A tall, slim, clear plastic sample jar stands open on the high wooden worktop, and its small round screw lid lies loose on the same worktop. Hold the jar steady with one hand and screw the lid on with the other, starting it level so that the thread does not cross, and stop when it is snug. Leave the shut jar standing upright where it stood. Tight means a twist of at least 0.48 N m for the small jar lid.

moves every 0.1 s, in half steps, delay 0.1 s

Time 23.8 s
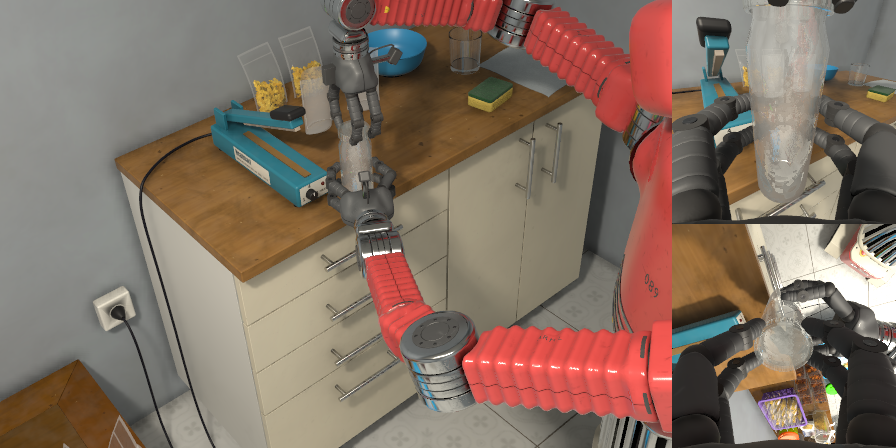C539 R495700562500600500522500402032t519476646i518524645m482528646r482471646e570663589 L494724561485500599599499515050t518534646i518468646m482468646r482533646e523703426

R500502500500610500500i501465484m501461482r501541482
R500502500498568500500i501465484m501461482r501541482
R502500500498530500500i501465485m501460482r501541482
Ri501465485m501460482r501541482 Lt500475493i500541483m500541484r500463487
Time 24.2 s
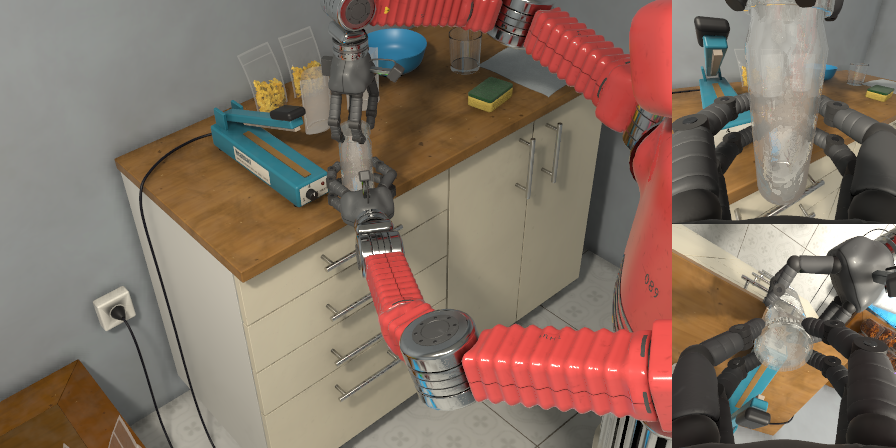C539 R495700561500600499463499407032t519476646i518524645m482528646r482471646e570663589 L495724562485500599599499515049t518533645i518467646m482467646r482532645e523702426

Ri501465485m501460482r501541482
R500502502502506500500i501465484m501460482r501540482
R500502502502516500500i501465484m501460482r501540482
R500502502500524500500i501465484m501460482r501540482e502496502
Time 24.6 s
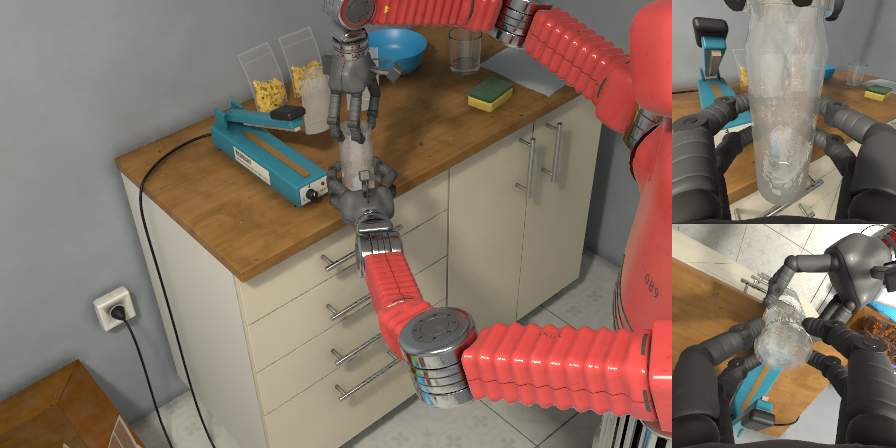C539 R495700561500600500461500408032t519476646i518524645m482528646r482471646e569663589 L495724561486501599599499514049t519533645i518467646m482467646r482532645e523701426

R500502502500520500500i501465485m501460482r501540482
Ri501465485m501460482r501540482
Ri501465485m501460482r501540482
Ri501465485m501460482r501540482
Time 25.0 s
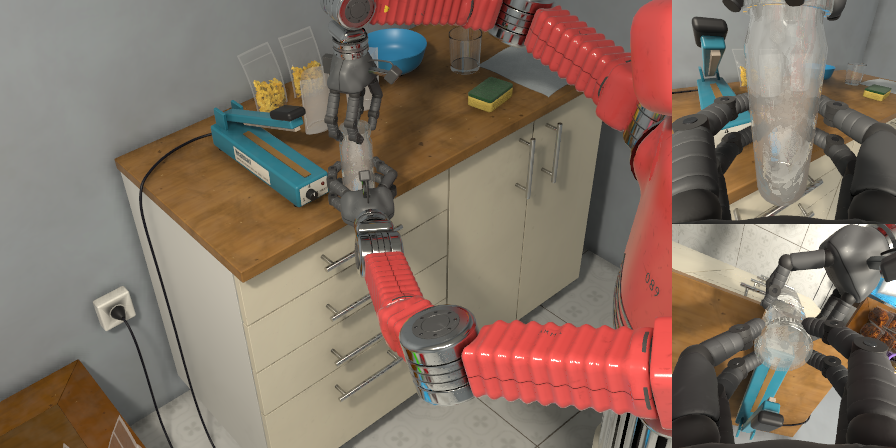C539 R495700561500600499453499412032t519476646i518524645m482528646r482471646e570662589 L495724561486501599599499514049t519532645i518467646m482467646r482532645e523700427

Ri501465485m501460482r501540482 Lt500481495i500532489m500532490r500471492
Ri501465485m501460482r501540482 Lt500493499i500512498m500511498r500490499
Ri501465485m501460482r501540482 Lt500501500i500500501m500500501r500500501
Ri501465485m501460482r501541482 Li500500499m500500499
Ri501465485m501460482r501541482 Lt500501500i500501499m500501499r500501500
